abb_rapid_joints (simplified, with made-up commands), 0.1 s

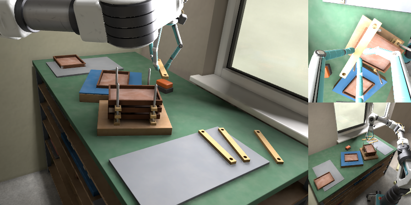R joints 70 99 -51 92 -86 104 63, 370 -588 1010, 0 0 -100, -38 92 0, 22, tips 0 -20 199, 13 9 198, -14 8 198. Torso joints 297. Base. Camera -466 -757 1290, 88 19 -44, 25 -97 8
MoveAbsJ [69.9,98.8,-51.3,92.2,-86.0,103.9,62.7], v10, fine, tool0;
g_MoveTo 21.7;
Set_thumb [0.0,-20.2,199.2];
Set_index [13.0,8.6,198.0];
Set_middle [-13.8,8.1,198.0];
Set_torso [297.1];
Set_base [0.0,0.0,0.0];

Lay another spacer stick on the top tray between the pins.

MoveAbsJ [69.5,99.9,-52.3,94.9,-84.9,102.4,63.9], v150, fine, tool0;
g_MoveTo 6.9;
Set_thumb [0.0,-11.9,197.2];
Set_index [13.1,2.8,197.1];
Set_middle [-14.3,2.6,197.2];
Set_base [-0.1,0.1,0.0];
